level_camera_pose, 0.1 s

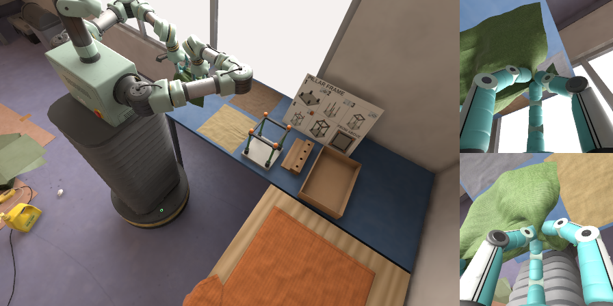R -75 848 965, 15 97 21, -8 22 -97, 5, tips 0 -3 144, 14 8 144, -10 6 143. L -198 847 1052, 15 97 21, -81 0 58, 6, tips 0 6 145, 14 -8 144, -9 -7 144. Base. Camera 1875, 6 85 53, 100 -7 0
R481712491515597521492522403005t500500500i500500500m500500500 L451712513515597521419500558006t500500500i500500500m500500500 B500500500

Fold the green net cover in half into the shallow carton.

R481712491515597520492522403000t500502499i498499499m502499499 L451712513515597521419500558000t500496498i499500500m503503498
